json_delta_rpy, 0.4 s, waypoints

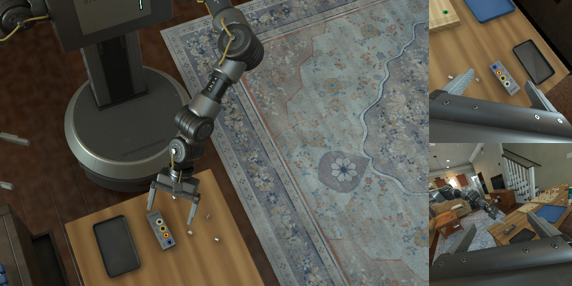R 499 -388 319, 57 82 -7, 82 -57 -5, 110. L 694 -58 106, 45 -43 -78, -69 -73 0, 110. Camera 1258 -211 1720, -40 20 -90, 39 92 3

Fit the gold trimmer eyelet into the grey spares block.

{"right": {"position": {"x": -0.2, "y": 0.4, "z": 0.4}}, "left": {"position": {"x": -21.8, "y": 20.2, "z": 36.0}, "rotation": {"roll": 4.5, "pitch": 4.8, "yaw": 0.2}}}
